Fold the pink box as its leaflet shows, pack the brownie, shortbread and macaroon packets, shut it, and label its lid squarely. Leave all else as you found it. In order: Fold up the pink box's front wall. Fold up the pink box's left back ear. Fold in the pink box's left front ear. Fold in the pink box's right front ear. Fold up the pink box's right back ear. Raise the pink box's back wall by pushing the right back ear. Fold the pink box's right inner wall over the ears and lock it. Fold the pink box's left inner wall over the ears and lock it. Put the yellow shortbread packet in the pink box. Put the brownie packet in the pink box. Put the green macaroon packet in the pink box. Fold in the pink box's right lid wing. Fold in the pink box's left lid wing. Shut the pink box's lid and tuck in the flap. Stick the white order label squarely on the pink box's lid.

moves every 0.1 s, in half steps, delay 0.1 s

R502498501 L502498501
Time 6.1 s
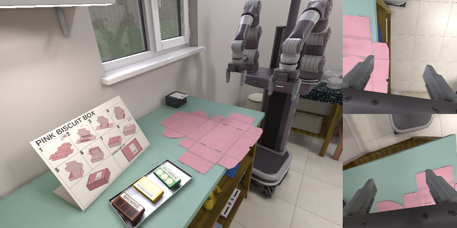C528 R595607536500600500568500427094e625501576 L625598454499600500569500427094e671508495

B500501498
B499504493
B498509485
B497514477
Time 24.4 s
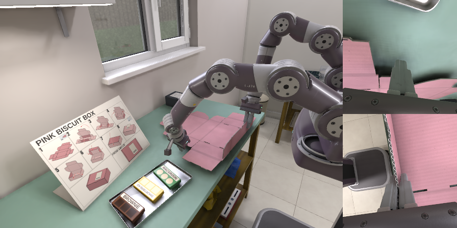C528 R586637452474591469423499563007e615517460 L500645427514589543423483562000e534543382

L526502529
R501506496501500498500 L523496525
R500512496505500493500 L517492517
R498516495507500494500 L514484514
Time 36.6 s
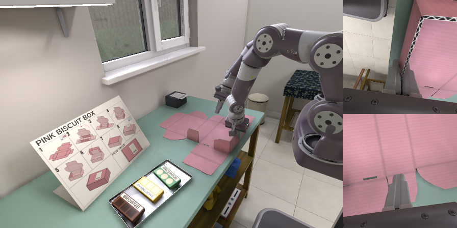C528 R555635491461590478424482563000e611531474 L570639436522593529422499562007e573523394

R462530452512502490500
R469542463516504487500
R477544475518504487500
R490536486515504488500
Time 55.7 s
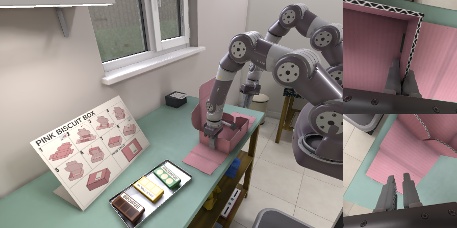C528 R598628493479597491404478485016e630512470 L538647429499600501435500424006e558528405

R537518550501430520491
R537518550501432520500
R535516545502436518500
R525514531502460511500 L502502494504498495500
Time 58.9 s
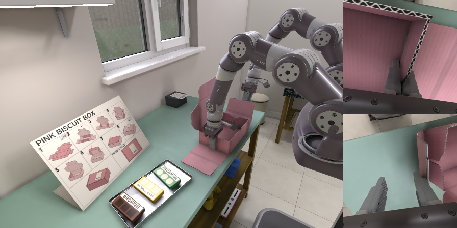C528 R596626492474594478439467428052e632515473 L538647429500600501436501423006e557527404

R460470453516498487500
R459482450516498485516
R458496448518500485500 L501506496
R454508445518500485500
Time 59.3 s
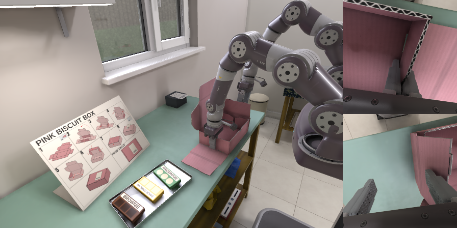C528 R588621483484598489437481425094e627508462 L538647428499600501436500423006e558528405

R453518442516500485500
R456528445514500486500
R461538456512502492500
R470548465508502495500
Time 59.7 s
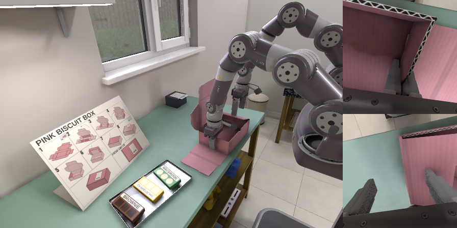C528 R579625472494600501436497423093e617509452 L538647428499600501436500423006e557528404

R482556479
R493556489503500499494
R506552496505500498500
R513544500509500493484
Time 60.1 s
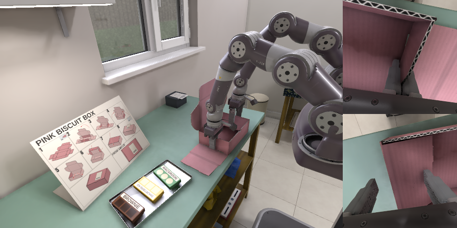C528 R576636468496600504436501423087e608517451 L538647428499600501436500423006e558528405

R515536506513500488500
R514526509516500485482
R511516511516500487500
R507510509514500490460
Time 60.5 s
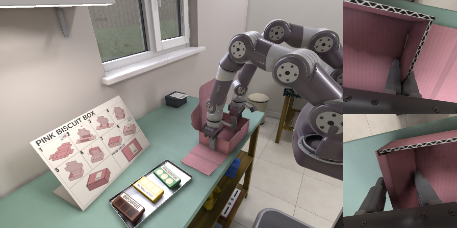C528 R578643469505599513436513424054e603523450 L538647428499600501436500423006e558528405

R505508504508500496460
R506510502500500500490
R506510502494500504490
R504504501485498512490
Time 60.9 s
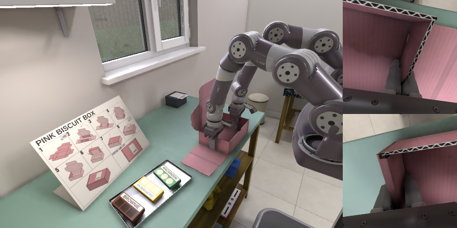C528 R578645470505599514436514424021e602525449 L538647428500600501436500423006e558528405

R506502502479500518491
R506502507482500515492
R506500507493500506493
R503500503503500499493
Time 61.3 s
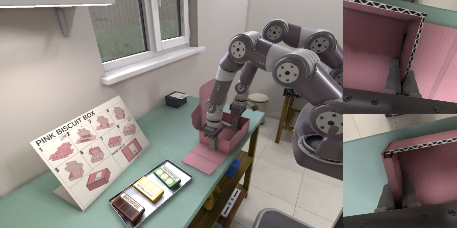C528 R579645470495600502435498424013e605523456 L538647428500600501436500423006e558528405

R500500500503500499494e491498501 Le496506499
hold
hold
hold
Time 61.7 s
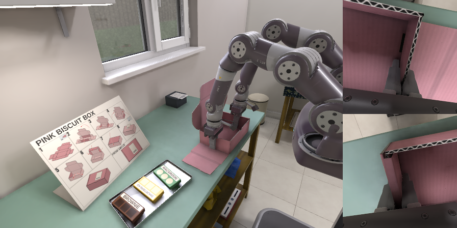C528 R579645471496600503435500424013e604523456 L538647428500600500436500423006e558528405

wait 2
L501498498500500500528
L501484498
L501442496
L503402491
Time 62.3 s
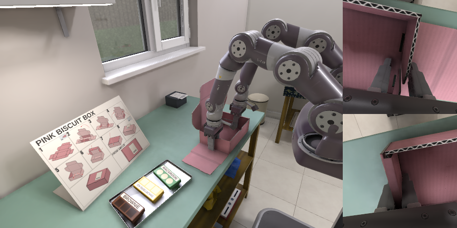C528 R579645471496600503435500424013e604523456 L538645428500600500436500423034e558527404

L499388480
L488400468501500496491
L466442447509500493500
L447488429517500489492
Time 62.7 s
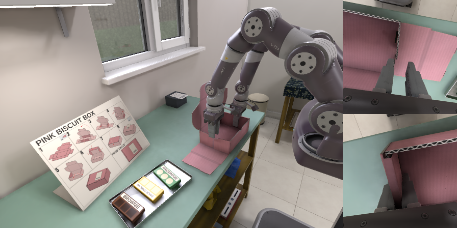C528 R579645471496600503435500424013e604523456 L536624423501600502436502423025e563511395

L438516419520500486500
L436524421521500484492
L438526421523500485500
L438526421522498487492
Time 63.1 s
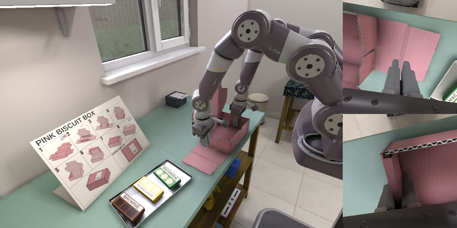C528 R579645470496600503436500424013e604523456 L523628407511598517437520425008e552512381

L438526419521498489500
L442524427519500488500
R502500501493500506500 L461520449514500492500
R504498501488500510500 L483514477
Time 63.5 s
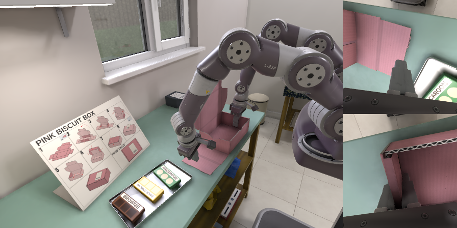C528 R579645470496600503436499424013e604523456 L510633391520593532440537429000e538521366

R505498504484500513500 L501506498
R507498505484500515500 L510502508
R505498504484500515500 L514502514
R502496501484500513500 L518502520
